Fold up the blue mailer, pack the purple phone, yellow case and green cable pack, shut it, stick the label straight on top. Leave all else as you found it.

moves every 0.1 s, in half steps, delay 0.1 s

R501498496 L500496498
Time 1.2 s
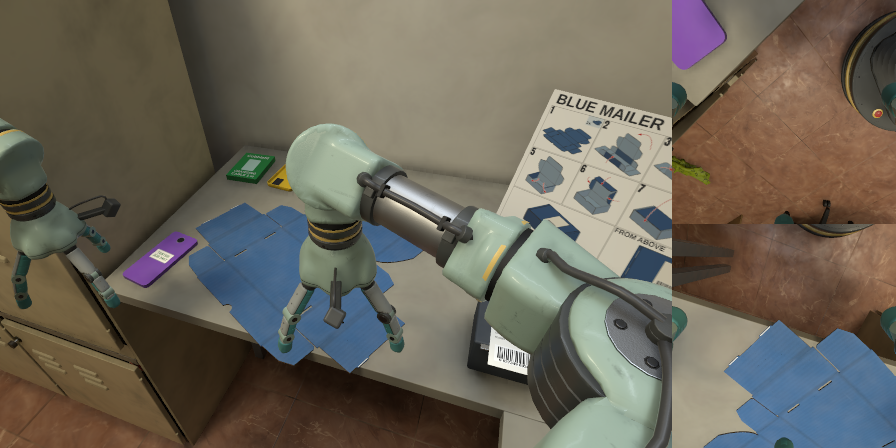C540 R498614336500600500414500552142t500418647i571541647m429541647e543560282 L391622364500600500586500448142t500582647i571459647m429459647e333578327

hold
hold
L501498496
R500496498
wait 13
L504496499t500499500i499501500m501501500
L526488512t500491500i492505500m508505500
L553480529498498500500t500488500i490506500m510506500
L588470548496498501500t500489500i490505500m510505500e592512577
L612462562494498501500t500492500i491505500m509505500e616486590
L628456570492498501500t500494500i490505500m510505500e626458589
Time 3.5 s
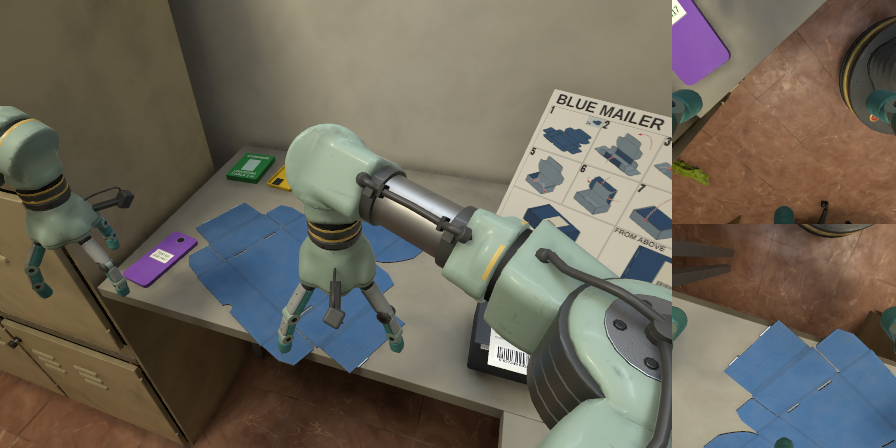C540 R497614336500600500414500552142t500418647i571541647m429541647e543560282 L400619370500600498586498449122t500569647i560465647m440465647e345579338

L632454572492496501500t500495500i491506500m510506500e633440581
L630454572494496499500t500495500i491506500m509506500e638438571
Re496500503 L630452572496496499500t500493500i490506500m510506500e646442557
R499496496 L630452572496498499500t500492500i490505500m510506500
L628456570494498501500t500492500i490505498m510506498
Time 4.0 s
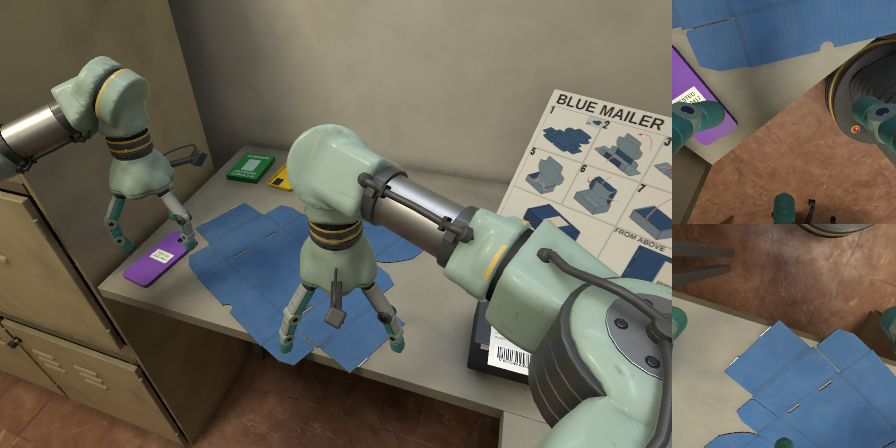C540 R498614336500600500414500552142t500418647i571541647m429541647e543559282 L428610385500600492587496451092t500559647i545474647m455474647e374567352

L617460564496498501500t500492499i490506493m510506492
L604462557496498501500t500492500i490506490m510506489
L590468549498498498500t500491499i489506488m510506488
L573474540498498498500t500488493i491505492m508505493
L559480532t500488490i497502496m504502497
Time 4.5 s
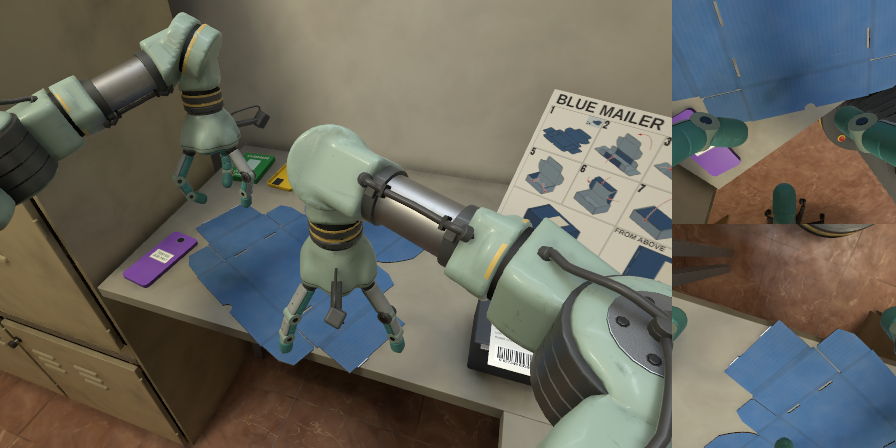C540 R498614336500600500414500552142t500418647i571541647m429541647e543559282 L451603398500599487588494453057t500545646i528484635m472484634e406557354

L543484520500498500500t500488488i498502499m503501499
L526488510t500489494i497502499m503501499
Lt500492500i489506495m511506495
Lt500504503i499500500m501500500
Lt500502498m498499501
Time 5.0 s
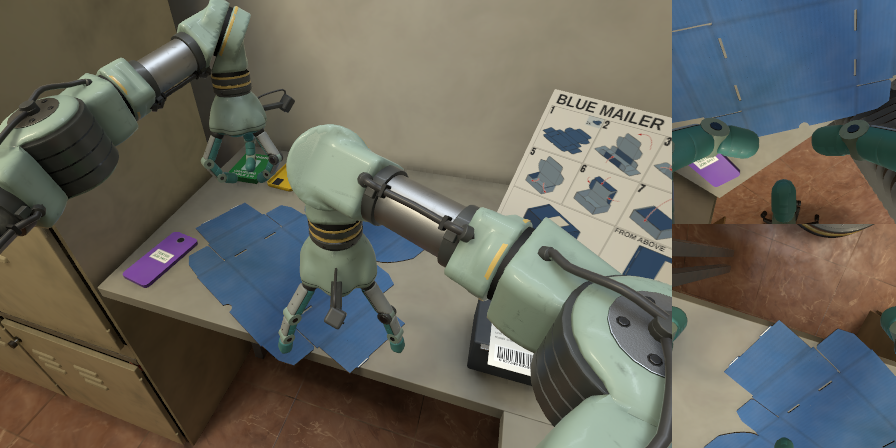C540 R498614336500600500414500552142t500418647i571541647m429541647e543559282 L458601403500599486588493454033t500528636i520489630m480489631e421554351

Lt500500496m495497502
Lt500497497
Lt500497498i494504497m506504497
Lt500501500i500500499m500501500 B501501504
Lt500499500i502499501m498499501 B505504517
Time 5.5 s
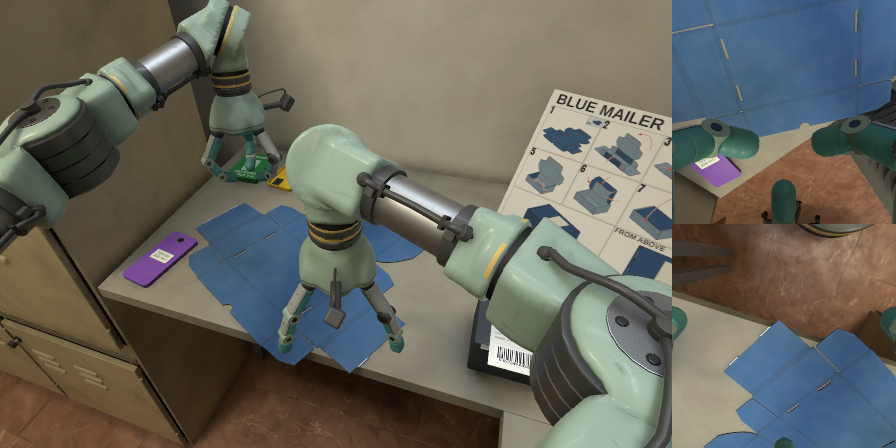C540 R498614336500600500414500552142t500418647i571541647m429541647e543559282 L458601403500599486588493454038t500529633i522487632m477487632e421554351

B509508536
Lt500499500i502499501 B513512551
B514513556
B513512551
B510509538
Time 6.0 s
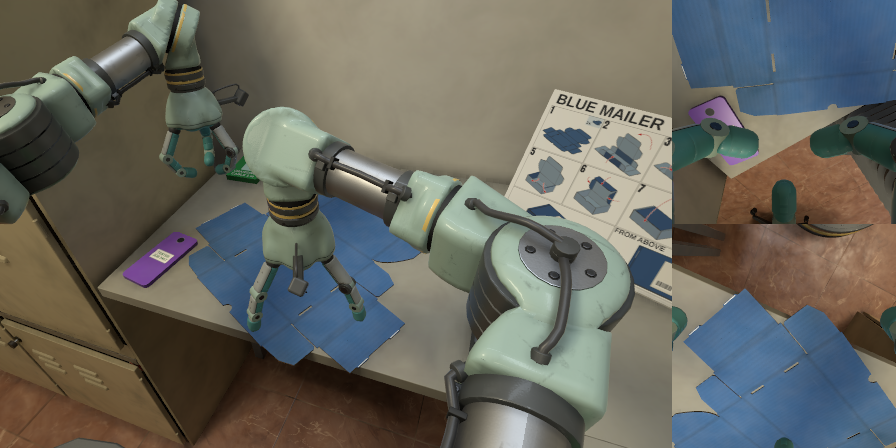C540 R479614351500600499408500539142t500418647i571541647m429541647e530559306 L430601411502599486594493467040t500528633i524486633m476486633e400554354

B505504519
L508492483
hold
hold
hold
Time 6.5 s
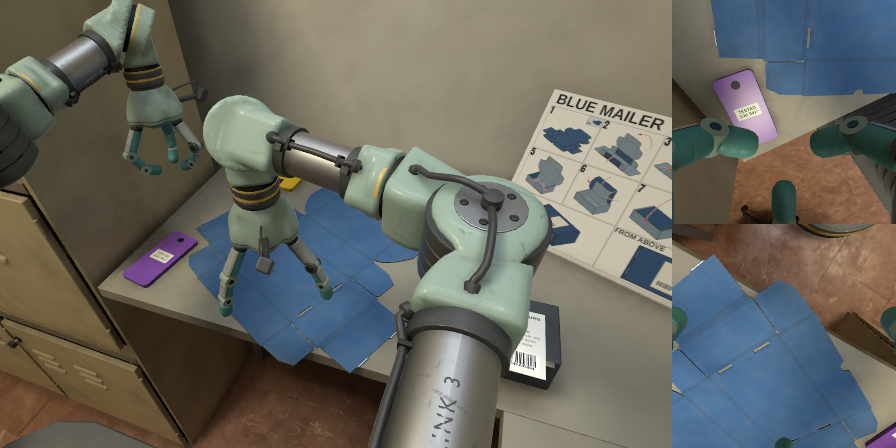C540 R474613354500600500406500534142t500418647i571541647m429541647e528559311 L422600412503599487596493472040t500528633i524486633m476486633e395554354

hold
hold
hold
hold
hold
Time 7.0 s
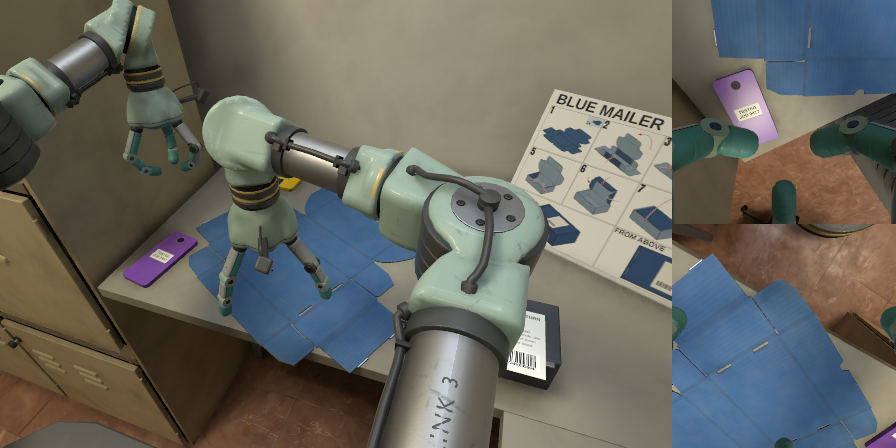C540 R473614355500600500406500534142t500418647i571541647m429541647e528559311 L421601412503599487596493472040t500528633i524486633m476486633e395554354

hold
hold
R504504501504512501500t500504500i497498500m503498500
R511512506510526501500t500512500i490494500m510494500
R519526519515546504500t500512500i490494500m510494500
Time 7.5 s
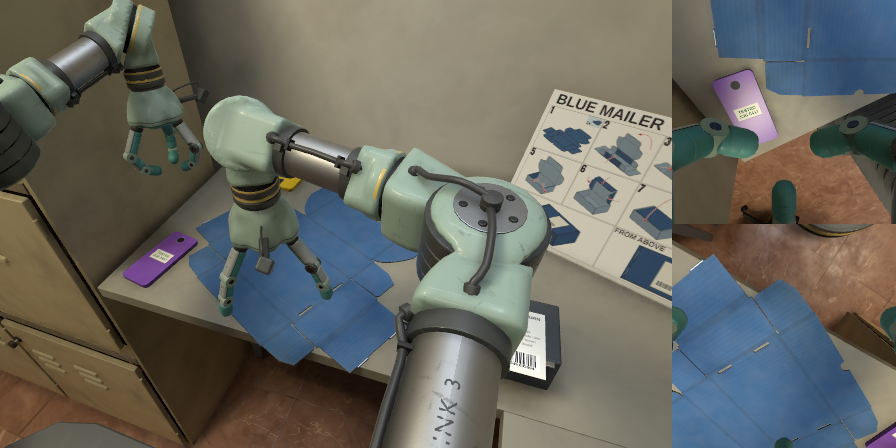C540 R473614355500600500406500535142t500419647i570540647m430540647e528559311 L421601412503599487596493472040t500528633i524486633m476486633e395554354

R521534531519558505500t500509499i491495499m509495499
R519534534519556507500t500506500i491495500m509495500
R517530530517548506500t500505500i490495500m510494500
R514522524513538506500t500505500i490494500m510494500
R513520522513536506500t500507500i490494500m510494500
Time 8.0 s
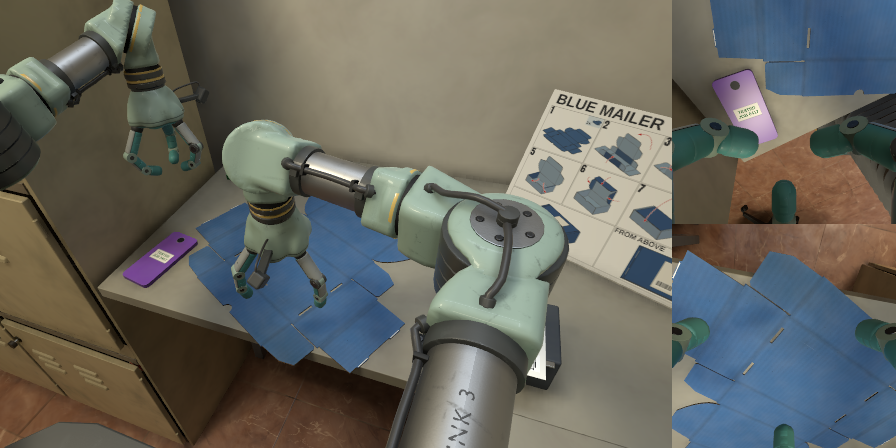C540 R477621362499599513427491567107t500435647i552530647m448530647e532564309 L421601412503599487596493472040t500528633i524486633m476486633e395554354

R518524528516544510500t500508500i490494500m510494500
R521530533520554513500t500508500i490494499m510494499
R526532541523560517500t500508500i490494495m510494495
R528530542525564519500t500508500i490494491m510494491
R538530549528570524500t500509500i489494488m511494488e524550486
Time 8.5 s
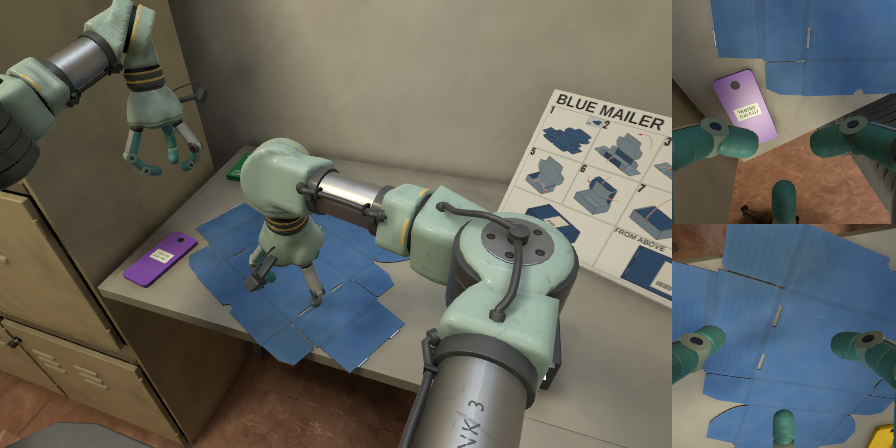C540 R481627370498597526456476586074t500448647i536521644m464521644e535569308 L421601412503599487596493472040t500528633i524486633m476486633e395554354

R545530556533578530500t500511495i490494491m510495491
R558528564538586537500t500512491i497498495m503498495
R569524569545590544500t500512488i498499498m502499498
R583516569549588547500t500512490i498499499m502499499
R593506567554584549500t500509498i492496496m508496496
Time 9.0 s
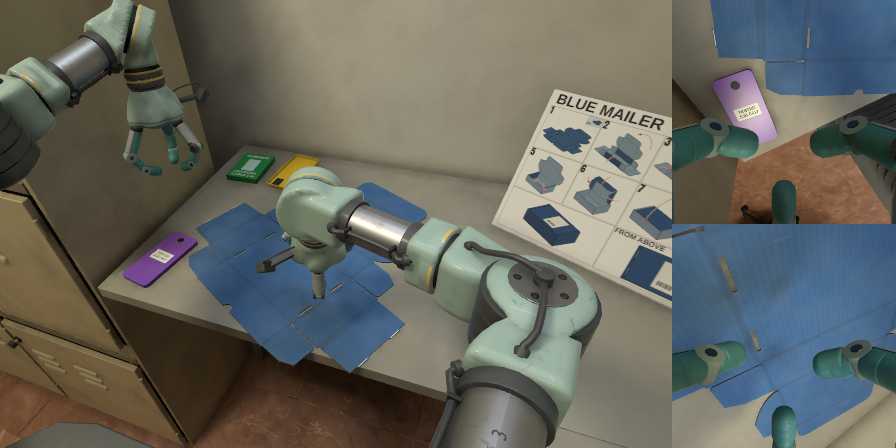C540 R490633382498588547511453588048t500464638i526515633m474515633e541578304 L421601412503599487596493472040t500528633i524486633m476486633e395554354

R609490565560576550500t500496505i498499500m501499500
R622474563568572551500t500497501
R647450553580562549500t500500496
R664426544591552543500t500504495
R669400524595534530500t500502498m501500500e549586406
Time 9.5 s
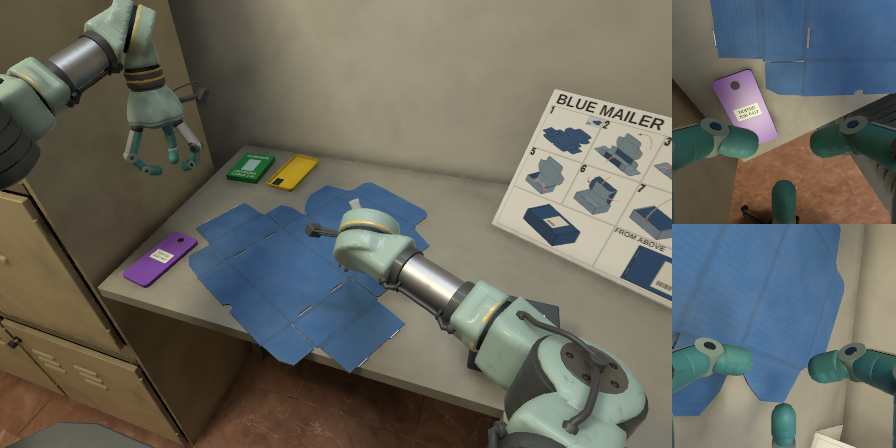C540 R513630397506560580570440540042t500468635i523514632m476514632e551594293 L421601412503599487596493472040t500528633i524486633m476486633e395554354

R660384505593518515500t500506498i491494495m510494495e540572413
R637370480586500493500t500502500i501500500m500501500e534564414
R608364464579486474500m498502501e516574419
R579366448570476455500i505503502m495503502e505572426
R547380436560468439500t500499500e503560435
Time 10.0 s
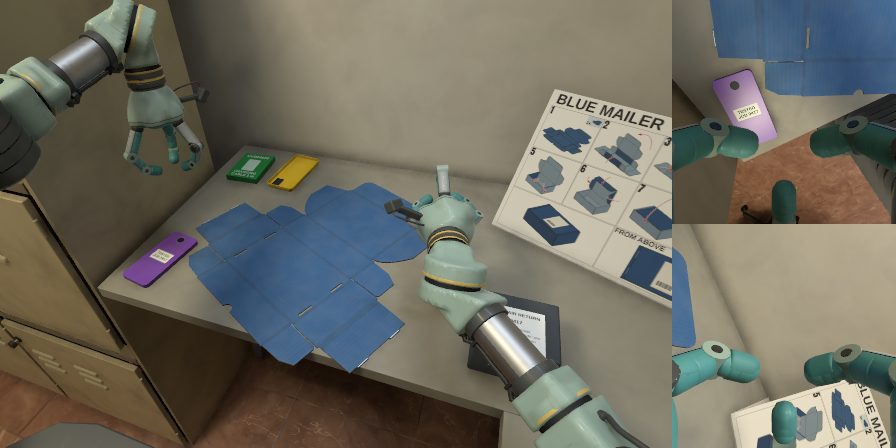C540 R546602398511497599577437490037t500473633i523513632m477514632e560613271 L421601412503599487596493472040t500528633i524486633m476486633e395554354

R520394428551462424500
R488420421539452409500
R461446415527444397500
R442480411514440393500
R433508413504438392500
